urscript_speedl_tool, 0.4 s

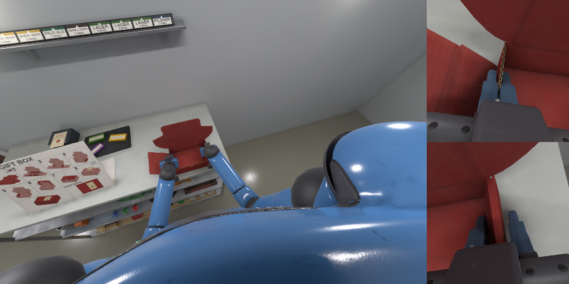R -46 807 455, -17 82 55, 95 0 30, 31. L -267 803 395, -22 63 75, 96 0 27, 7. Base. Head -17 58. Camera 846, 0 85 53, 100 0 0

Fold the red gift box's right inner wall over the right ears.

speedl(in_tool([0.000, 0.001, 0.000, 0.00, 0.00, 0.00]), a=5) # right
rq_move(254) # right
speedl(in_tool([0.000, 0.000, 0.000, 0.00, 0.00, 0.00]), a=5) # left
rq_move(255) # left
set_base([0.000, 0.000, 0.000])
set_head([0.00, 0.00])
